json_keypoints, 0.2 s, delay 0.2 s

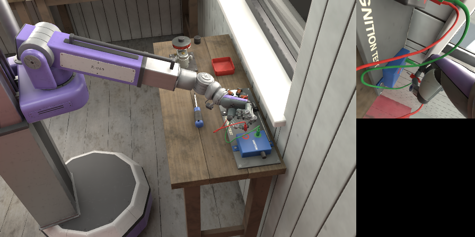R 625 -436 87, -20 -93 -30, 97 -22 4, 0, tips 19 38 104, 19 55 104, 7 33 70, -8 29 63, -17 31 57. Camera 175 -1084 950, 21 66 -72, 93 -36 -6
{"arm": {"points": [649.0, -324.3, 123.3, 615.2, -433.9, 86.4, 634.7, -438.3, 87.1], "thumb": [18.7, 38.5, 104.5], "index": [19.2, 55.5, 103.6], "middle": [7.1, 32.9, 70.2], "ring": [-7.7, 28.6, 63.5], "little": [-17.3, 30.7, 56.5]}}

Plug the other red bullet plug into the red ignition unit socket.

{"arm": {"points": [649.1, -329.0, 113.9, 616.8, -440.1, 80.2, 636.4, -444.0, 80.2], "thumb": [21.4, 60.3, 84.5], "index": [23.3, 38.4, 91.4], "middle": [7.0, 33.0, 69.8], "ring": [-8.6, 28.9, 62.8], "little": [-16.2, 30.9, 56.8]}}
